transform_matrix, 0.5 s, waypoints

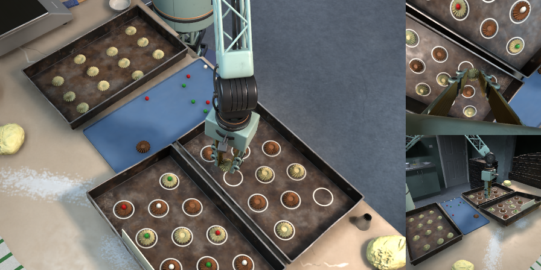R 407 -800 940, -2 1 -100, -98 18 2, 36. Base. Camera 534 -1454 2111, -16 52 -84, 95 31 1
matrix: -0.175 -0.984 -0.017 0.407 -0.984 0.175 0.011 -0.800 -0.008 0.019 -1.000 0.940; gripper: 0.036
base: 0.000 0.000 0.000

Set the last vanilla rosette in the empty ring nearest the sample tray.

matrix: -0.140 -0.990 0.001 0.433 -0.990 0.140 0.003 -0.809 -0.003 -0.001 -1.000 0.901; gripper: 0.035
